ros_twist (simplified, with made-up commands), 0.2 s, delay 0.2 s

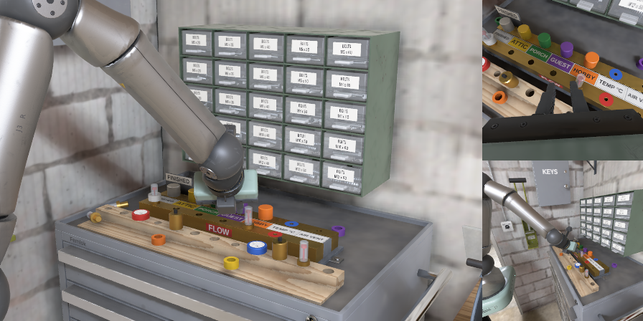R 569 -50 82, 65 35 -68, 51 -86 5, 23. Camera -329 -656 493, 81 52 -28, 54 -84 0

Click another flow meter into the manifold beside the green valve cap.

twist: {linear: {x: -0.042, y: 0.203, z: 0.013}, angular: {x: -0.46, y: 0.37, z: 0.31}}
gripper: {position: 0.023}
